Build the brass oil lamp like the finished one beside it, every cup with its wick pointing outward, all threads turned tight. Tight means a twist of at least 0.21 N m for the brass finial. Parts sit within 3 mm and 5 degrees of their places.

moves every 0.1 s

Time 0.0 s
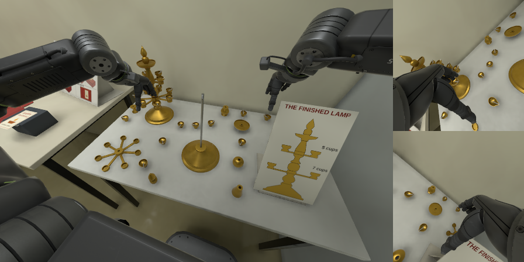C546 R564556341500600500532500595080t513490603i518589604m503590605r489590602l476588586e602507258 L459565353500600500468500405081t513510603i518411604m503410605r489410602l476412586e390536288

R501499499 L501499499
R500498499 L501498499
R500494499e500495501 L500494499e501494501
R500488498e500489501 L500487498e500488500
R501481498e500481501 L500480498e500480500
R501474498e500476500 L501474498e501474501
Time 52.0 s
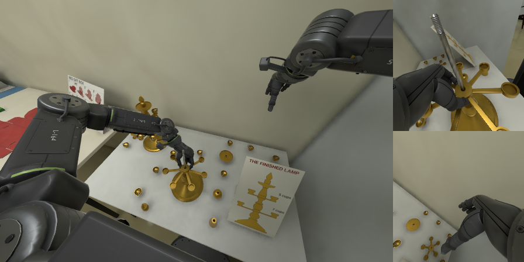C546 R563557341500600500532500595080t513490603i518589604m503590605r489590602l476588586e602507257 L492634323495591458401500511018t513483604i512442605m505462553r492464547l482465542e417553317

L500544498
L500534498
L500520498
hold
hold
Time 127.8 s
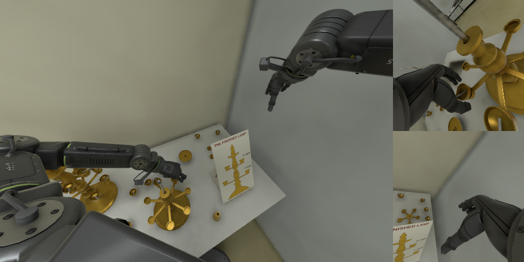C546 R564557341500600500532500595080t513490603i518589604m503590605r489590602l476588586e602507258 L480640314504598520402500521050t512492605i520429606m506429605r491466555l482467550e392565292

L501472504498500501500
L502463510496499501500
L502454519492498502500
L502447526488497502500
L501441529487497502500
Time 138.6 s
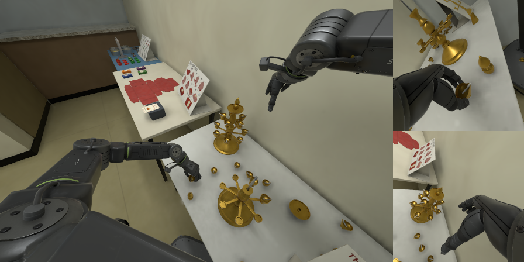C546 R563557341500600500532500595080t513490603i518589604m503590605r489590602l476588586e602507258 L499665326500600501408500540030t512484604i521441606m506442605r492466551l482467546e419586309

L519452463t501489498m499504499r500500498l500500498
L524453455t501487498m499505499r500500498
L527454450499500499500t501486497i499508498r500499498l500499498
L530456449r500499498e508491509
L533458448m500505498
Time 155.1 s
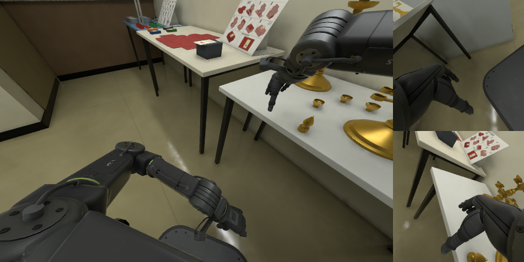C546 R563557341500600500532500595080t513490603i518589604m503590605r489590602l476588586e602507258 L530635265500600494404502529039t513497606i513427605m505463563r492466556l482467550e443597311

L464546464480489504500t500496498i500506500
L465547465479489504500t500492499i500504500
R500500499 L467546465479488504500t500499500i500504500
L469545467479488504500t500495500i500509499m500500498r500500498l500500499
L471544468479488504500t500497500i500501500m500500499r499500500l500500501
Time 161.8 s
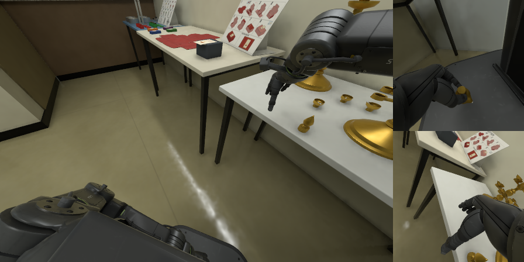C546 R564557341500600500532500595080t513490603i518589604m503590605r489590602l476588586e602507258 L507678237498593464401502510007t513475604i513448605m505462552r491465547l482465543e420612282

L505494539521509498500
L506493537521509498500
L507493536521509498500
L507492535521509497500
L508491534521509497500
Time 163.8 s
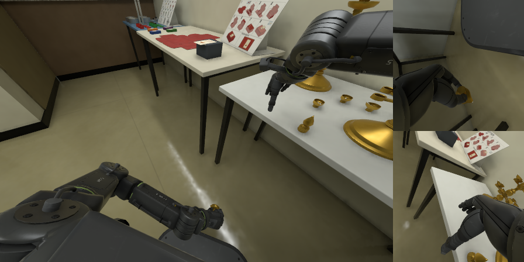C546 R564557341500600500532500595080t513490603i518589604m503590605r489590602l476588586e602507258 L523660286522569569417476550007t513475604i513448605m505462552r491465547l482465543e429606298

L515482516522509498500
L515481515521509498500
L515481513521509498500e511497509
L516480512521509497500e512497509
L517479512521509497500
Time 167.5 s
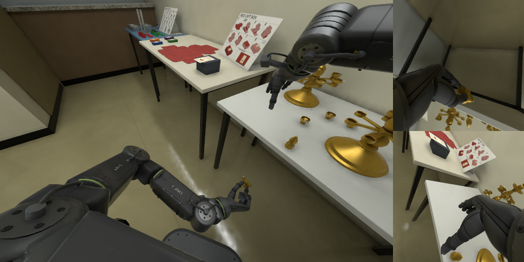C546 R563555341500600500532500595080t513490603i518589604m503590605r489590602l476588586e601507258 L549625298560485579432438540007t515475604i513448605m505462552r491464547l482465542e447599310

R500472499e500473501 L500472500e500472500
R500471499e500472501 L500472500t500484495e500472500
R500472499e500472501 L500472500e500472500
R499471499e499472501 L499471499e500471500
R499471499e499472501 L499471499e500471500
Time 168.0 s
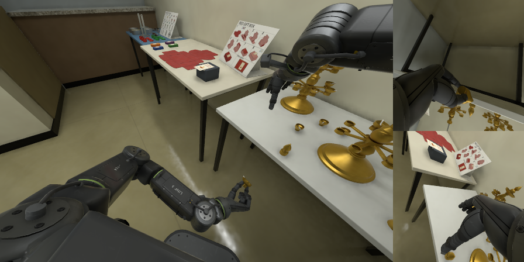C546 R564555341500600500532500595080t513490603i518589604m503590605r489590602l476588586e601507258 L549625298560485579432438540007t514475604i513448605m505462552r491464547l482465542e447600310

R499472499e500472501 L499472499e500471500
R500471499e500472501 L500471499e500471500
R500471499e500472501 L500471499e500471500
R500469499e500472501 L500470499e500471501
R499470499e499472501 L500470500e500471501
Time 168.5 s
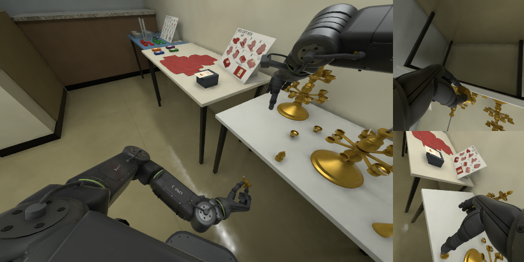C546 R564555341500600500532500595080t513490603i518589604m503590605r489590602l476588586e601507258 L549625298560485579432438540007t514475604i513448605m505462552r491464547l482465542e447600310

R499471499e499473501 L500471500e500471501
R499472499e499473501 L499472500e500472500
R499473499e500474501 L499473499e500472500
R499471499e500473501 L499472499e500472500
R500472499e500473501 L500472499e500472500
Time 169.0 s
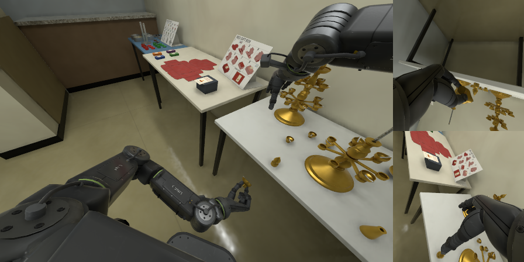C546 R563555341500600500532500595080t513490603i518589604m503590605r489590602l476588586e601507258 L549625298560485579432438540007t514475604i513448605m505462552r491464547l482465542e447599310

R500472499e500473501 L500472499e500472500
R500472499e500473501 L500472499e500472500
R499471499e499472501 L500471499e500471500
R499470499e499472501 L499470499e500471500
R499471499e499472501 L499470500e500471500
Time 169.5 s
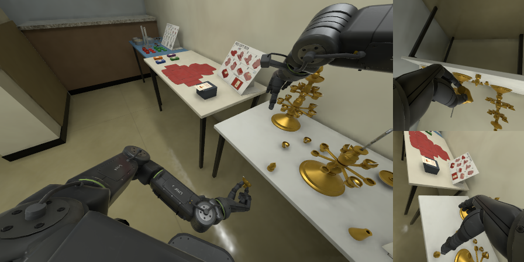C546 R563555341500600500532500595080t513490603i518589604m503590605r489590602l476588586e601507258 L549625298560485579432438540007t514475604i513448605m505462552r491464547l482465542e447599310

R499471499e500473501 L499471500e500472500
R499472499e500473501 L500472500e500472500
R500472499e500473501 L500472499e500472500
R500472499e500473501 L500472499e500472500
R500472499e500473501 L500472499e500472500
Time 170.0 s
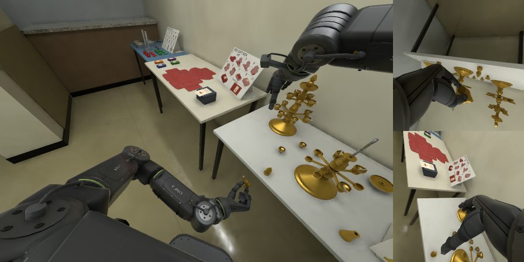C546 R563555341500600500532500595080t513490603i518589604m503590605r489590602l476588586e601507258 L549625298560485579432438540007t514475604i513448605m505462552r491464547l482465542e447600310

R499471499e500473501 L499471499e500471501
R499472499e500473501 L499472499e500472500
R499472499e500473501 L499472499e500472500
R499473499e500473501 L500474499e500472500
R499475499e500473502 L500476499e500473499
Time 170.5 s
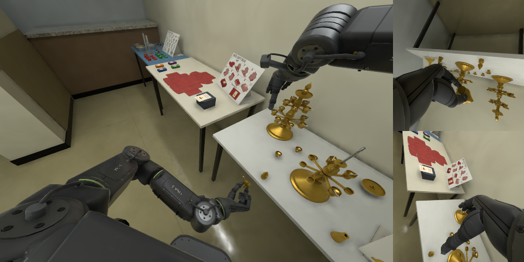C546 R563555341500600500532500595080t513490603i518589604m503590605r489590602l476588586e601507258 L549625298560485579432438540007t514475604i513448605m505462552r491464547l482465542e447600309

R499479499e500476502 L500479499e500475499
R500484499e500482502 L499483499e500481499
R500489498e500488501 L499488499e500487500
R500493498
hold
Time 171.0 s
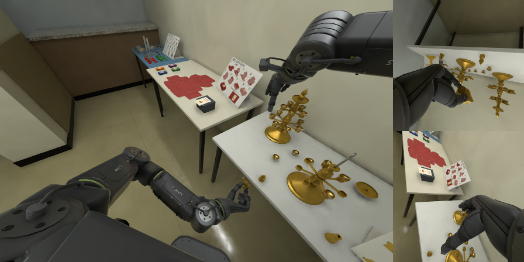C546 R563557341500600500532500595080t513490603i518589604m503590605r489590602l476588586e602507258 L549627298560485579432438540007t514475604i513448605m505462552r491464547l482465542e447600309

R499497499
Lt500485495i503517493
hold
hold
hold
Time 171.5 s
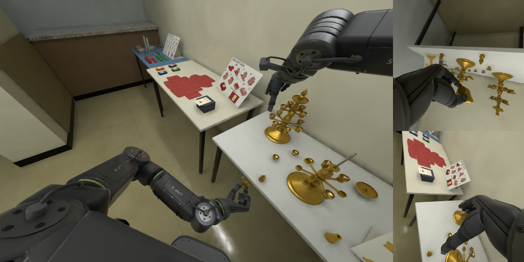C546 R563557341500600500532500595080t513490603i518589604m503590605r489590602l476588586e601507258 L549627298560485579432438540007t513475604i514448605m505462552r491464547l482465542e447600309

R498500498500501502500
R494503496499502507500
R489507494497505514500e504504500
R483510492495508522500e506505499
R477511490493512531500e508506498
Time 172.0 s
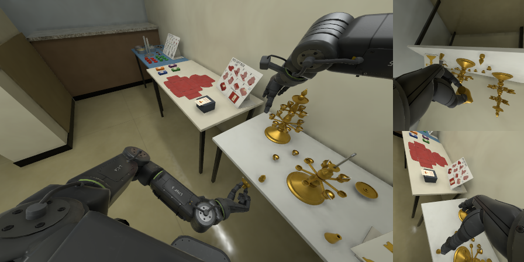C546 R560559340488599498536507593080t513490603i518589604m503590605r489590602l476588586e602508258 L549627298560485579432438540007t513475604i514448605m505462552r491464547l482465542e447600309

R471510488491516539500e511509497
R467507487488521547500e513512496 Lt502484495
R464501487485527554500e515514494
R464493490481533560500e517516493
R468484495476539566500e518518492
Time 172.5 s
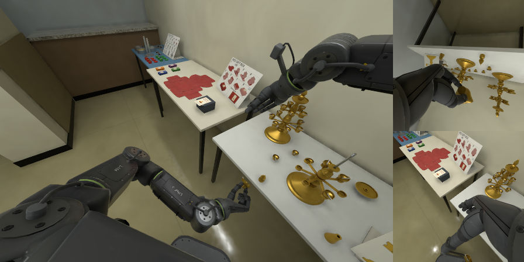C546 R545560335429571497545548575080t513490603i518589604m503590605r489590602l476588586e608512255 L549627298560485579432438540007t513475604i514448605m505462552r491464547l482465542e447600309

R476475502471544571500e520520491
R489469510465549576500e521522489
R506467518458554579500e521523487
R525472526452557582500e521525486
R545481531447560584500e521526484
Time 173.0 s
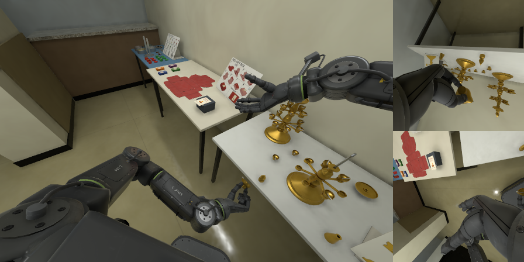C546 R541547342412486546494598518080t513490603i518589604m503590605r489590602l476588586e615520251 L549627298560485579432438540007t513475604i514448605m505462552r491464547l482465542e447600309

R563498531442562586500e521526482 Lt503484495
R577518527439563587500e520526481
R584540517436563588500
R584561503435564588500
R578577487435564586500e516526478
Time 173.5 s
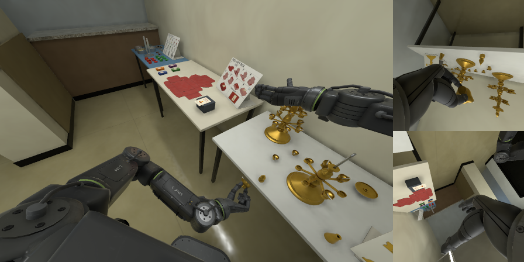C546 R573555353506502600405531505080t513490603i518589604m503590605r489590602l476588586e623530243 L549627298560485579432438540007t514475604i514449605m505462552r491464547l482465542e447600309

R564586471435563582500e513523480
R548589458436562577500e510521484
R529585449437560571500e507516488
R512576447438557563500e503511497
R497563452440554554500e498506510 L499499500
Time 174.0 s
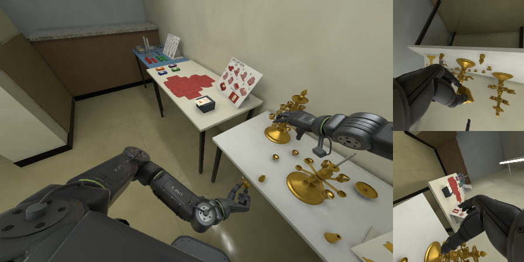C546 R593591337516592535448478583080t513490603i518589604m503590605r489590602l476588586e627538236 L549627298560485579432438540007t514475604i514449605m505462552r491464547l482465542e447600309

R486548458442550546500e494502520
R477534463444545538500
R472522467448540533500
R470512470452534528500
R470504474457529524500e491501522
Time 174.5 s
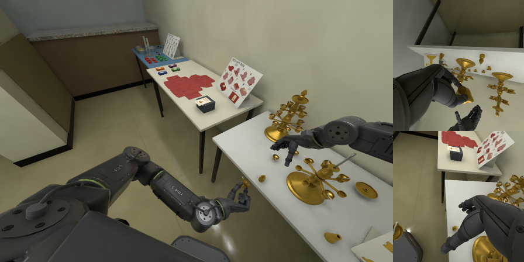C546 R583606319461587468506536593080t513490603i518589604m503590605r489590602l476588586e625539243 L549627298560485579432438540007t514475604i514449605m505462552r491464547l482465542e447600309

R472499479463524520500
R476495484469519515500 L499499499
R481494488476514512500
R486494491483509508500
R491496494489505505500
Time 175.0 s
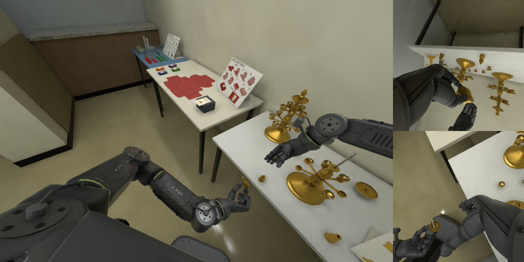C546 R574605312434557452515573567080t513490603i518589604m503590605r489590602l476588586e623540249 L549627298560485579432438540007t514475604i514449605m505462552r491464547l482465542e447600309

hold
R497499499498501501500
R498499499
hold
R499499499
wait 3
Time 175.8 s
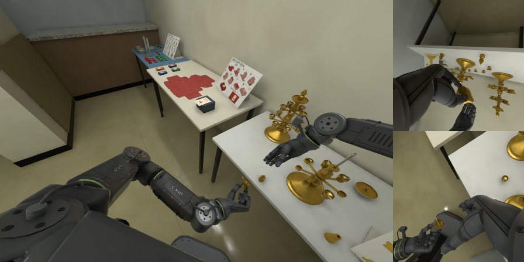C546 R573604312431554451515577563080t513490603i518589604m503590605r489590602l476588586e622540250 L549627298560485579432438540007t514475604i514449605m505462552r491464547l482465542e447600309

R498499499
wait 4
R499499499
Ri501500500r500487501l500496502
Ri502500500m501500500r500463494l502476506
Rm502500500r502447471l505451493
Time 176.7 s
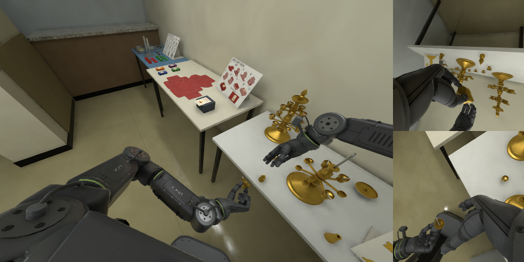C546 R572604312432554451515576563080t513490603i519589604m504590605r489564600l477573591e622540250 L549627298560485579432438540007t514475604i514449605m505462552r491464547l482465542e447600309

Rr502460455l506450469
Rr502482461l504471462
Rl501494471
Rl500501489
Rt500501500i500496501m500498500l500501496
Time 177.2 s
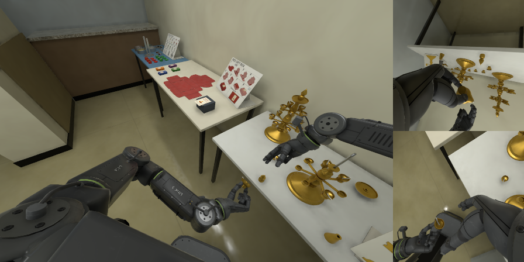C546 R572604312431554451515576563080t513489603i520589604m505590605r491534556l482533552e622540250 L549627298560485579432438540007t514475604i514449605m505462552r491464547l482465542e447600309

R494506498499500500500t500507501i500490501m500493500
R487515496t500511501i500486501m500488500
R480524494498499501500t500515501i500488500m500488500e495509512
R476530492497499501500t500512500i500496500m500488500e494509513
R473531489497499501500t500505500i500496500m500495500
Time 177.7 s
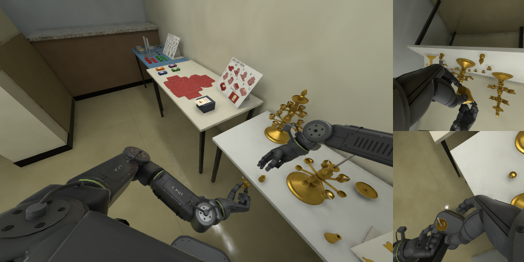C546 R567611310431552449513578561055t513506604i520574605m505574605r492534556l482533551e621542252 L549627298560485579432438540007t514475604i514449605m505462552r491464547l482465542e447600309

R472531487497500501500t500504500m500495500
R471528484t500506500i500497500m500499500r500500499l501500499
R471526482t500501500i501500500
R474522483t500504500i500498500m500498500
R478517485500500500500t500498500i500499500m500499500
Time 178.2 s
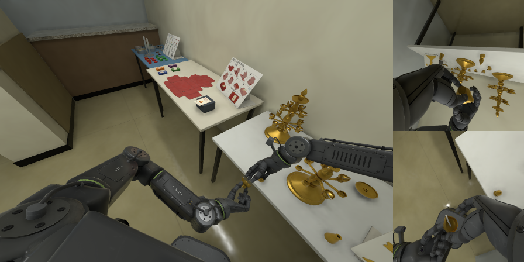C546 R556622304431550447513580559048t513510605i520571606m505571605r492534555l482533550e619546256 L549627298560485579432438540007t514475604i514449605m505462552r491464547l482465542e447600309

R486511489
R492505494
hold
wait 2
Rt500502500i500499500m500498500
Rt500505500i500495500m500495500
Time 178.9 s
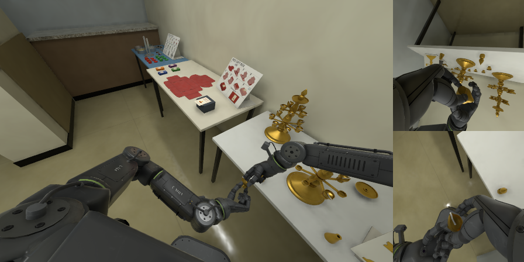C546 R553624302431550447513580559048t513509605i520570606m505570605r492534555l482533550e619547257 L549627298560485579432438540007t514475604i514449605m505462552r491464547l482465542e447600309

Rm500495500
Rt500505500i500495500m500495500
Rt500504500i500495500m500495500
Rt500504500i500495500m500495500
Rt500504500i500494500m500495500
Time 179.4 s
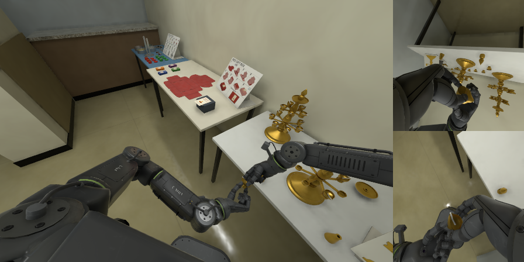C546 R553624302431550447513580559033t513515605i520561606m505562605r492534555l482533550e619547257 L549627298560485579432438540007t514475604i514449605m505462552r491464547l482465542e447600309

Rt500504500i500494500m500495500
Rt500499500i500497500m500499500
Rt500504499i500498499m500498499
Rt500510498i499496498m500496498r500500498l500500498
Rt501514497i499495498m500495498
Rt501512498i499494499r500500498
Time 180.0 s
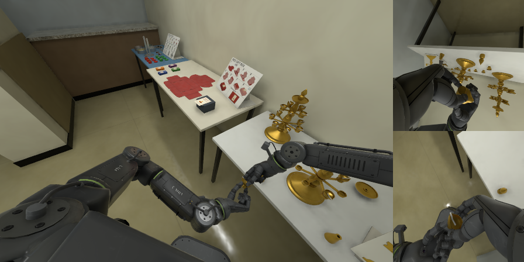C546 R553624302431550447513580559030t513517604i520559605m505560605r492534554l482533548e619547257 L549627298560485579432438540007t514475604i514449605m505462552r491464547l482465542e447600309

Rt501512498m500494498r500500498l501500498
Rr500500498
Rr500500498l500500498
hold
Rr500500498l500500498
hold
Lt501490498i500510497
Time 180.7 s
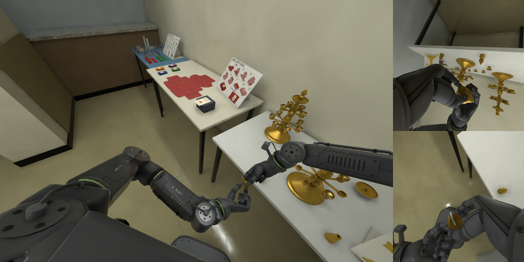C546 R553624302431550447513580559030t513517604i520559605m505560605r492534550l482533545e619547257 L549627298560485579432438540007t515475604i514449605m505462552r491464547l482465542e447600309

Rr500501498l500501498 Lt500498500i500502500
Lt500501500i500499500
Lt500501500i501499500
Lt500502499i500498499
Rm500494499r500501499l500501500 Lt500502500i500498500
Lt500507500i500492500m500501503r500501502l500501502
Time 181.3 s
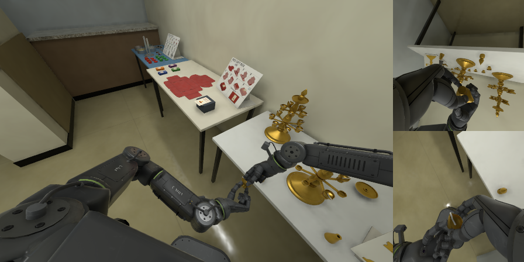C546 R553624302431550447513580559030t513517604i520559605m505560605r492535547l482535543e619547257 L549627298560485579432438540012t514478604i514445605m505462552r491464547l482465543e447600309

Lt499509500i499489500m500501506r500501503
Lm500501507r500503504l501502505
Lt499504500m500500506r500501505l500500503
Lm500500504l500500502
Lr500501503l500500501
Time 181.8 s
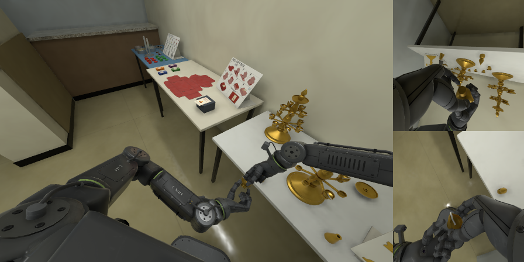C546 R553624302431550447513580559030t513517604i520560605m505560605r492535547l482535543e619547257 L549627298560485579432438540025t513487605i513434605m505463561r491466553l481466547e447600309

Lr500500502l500500501
Lm500500501r500500502l500500501
L498500499l501500501
L498500498l501500501
L495502496
L491505493l500500501
L485510489
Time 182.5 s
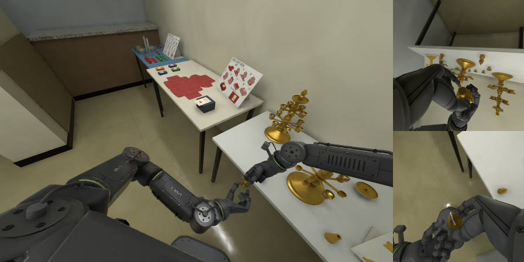C546 R553624302431550447513580559030t513517604i520560605m505560605r492535547l482535543e619547257 L548627298560485579432438540025t513487605i513434605m505463562r491466555l482467549e446600309

L479517487499499500500
R501498500 L475521487495497499500
R504496503 L477522490489493498500
R507494507501498499500 L480520493484490496500
R506495510503495498500 L483519495481488496500
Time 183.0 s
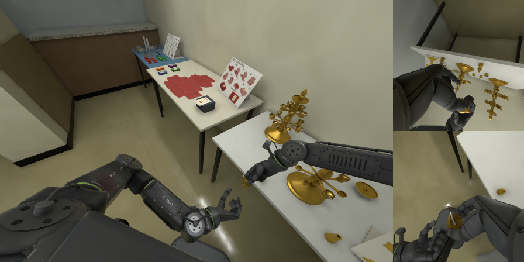C546 R554624303431550447513580559030t513517604i520560605m505560605r492535547l482535543e619547257 L540635294555492583429444541025t513487605i513434605m505463562r491466555l482467549e440605303

R501496510506490496500e492493511 L484520496479487495500
R494500507509486494500 L483521498478486495500
R489502503511482492500 L482522499478486495500e489506487
R485504500512480492500 L481522499478486495500e488504489
R484504499513480492500 L480523500479487496500
